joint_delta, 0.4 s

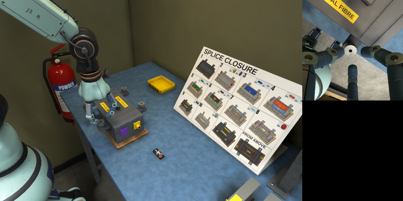R joints 16 -7 136 3 43 64, 269 -79 139, 0 0 -100, 13 -99 0, 33, tips 0 -25 146, 21 12 146, -21 12 146. Torso joints 259. Base. Camera 121 -600 581, 46 66 -60, 81 -59 -2

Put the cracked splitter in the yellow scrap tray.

R578586375514543443488t500503500i496497499m504498499 B500500500
